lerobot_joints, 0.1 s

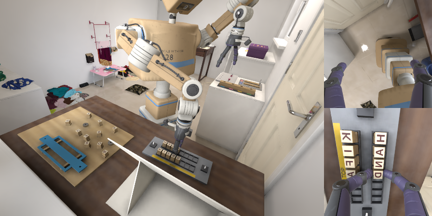R joints 92 13 -119 64 -63 14 24, 470 -212 775, -2 2 -100, -50 86 3, 18, tips 0 -18 145, 0 17 146. L joints 149 27 -112 118 -71 47 -91, 309 202 1089, 0 0 -100, 0 -100 0, 126, tips 0 75 146, 0 -74 147. Torso joints 459. Base. Camera 802 -574 1292, -68 50 -54, 54 84 10
{"right_j1.pos": 92.3, "right_j2.pos": 13.3, "right_j3.pos": -119.0, "right_j4.pos": 64.1, "right_j5.pos": -63.5, "right_j6.pos": 14.2, "right_j7.pos": 23.7, "right_grip.pos": 14, "right_thumb_x.pos": 0.0, "right_thumb_y.pos": -17.7, "right_thumb_z.pos": 144.8, "right_index_x.pos": 0.0, "right_index_y.pos": 16.9, "right_index_z.pos": 146.0, "left_j1.pos": 149.2, "left_j2.pos": 26.6, "left_j3.pos": -111.7, "left_j4.pos": 117.6, "left_j5.pos": -71.4, "left_j6.pos": 47.3, "left_j7.pos": -91.0, "left_grip.pos": 100, "left_thumb_x.pos": 0.0, "left_thumb_y.pos": 74.6, "left_thumb_z.pos": 146.0, "left_index_x.pos": 0.0, "left_index_y.pos": -74.0, "left_index_z.pos": 146.6, "t1.pos": 459.1, "forward.pos": 0.0, "left.pos": 0.0, "turn_left.pos": 0.0}

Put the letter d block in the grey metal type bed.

{"right_j1.pos": 93.1, "right_j2.pos": 12.9, "right_j3.pos": -118.9, "right_j4.pos": 64.9, "right_j5.pos": -64.5, "right_j6.pos": 13.6, "right_j7.pos": 24.5, "right_grip.pos": 31, "right_thumb_x.pos": 0.0, "right_thumb_y.pos": -28.4, "right_thumb_z.pos": 145.8, "right_index_x.pos": 0.0, "right_index_y.pos": 28.1, "right_index_z.pos": 146.1, "left_j1.pos": 149.2, "left_j2.pos": 26.6, "left_j3.pos": -111.7, "left_j4.pos": 117.7, "left_j5.pos": -71.4, "left_j6.pos": 47.3, "left_j7.pos": -91.0, "left_grip.pos": 100, "left_thumb_x.pos": 0.0, "left_thumb_y.pos": 74.6, "left_thumb_z.pos": 146.0, "left_index_x.pos": 0.0, "left_index_y.pos": -74.0, "left_index_z.pos": 146.6, "t1.pos": 459.1, "forward.pos": 0.0, "left.pos": 0.0, "turn_left.pos": 0.0}
